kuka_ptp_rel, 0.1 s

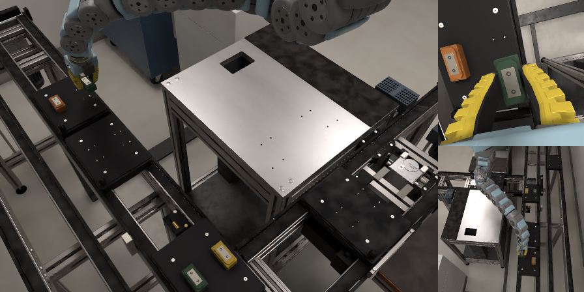R joints 51 32 -28 -6 -8 -20 -132, 805 -178 960, 22 -18 -96, -64 -76 0, 28. Torso joints 339. Base. Camera 248 666 1800, 9 -60 -79, -99 -14 -1

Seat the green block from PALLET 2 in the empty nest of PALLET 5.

GRIP(19.1)
SET_base({forward 6.4, left 7.6, turn_left -0.94})
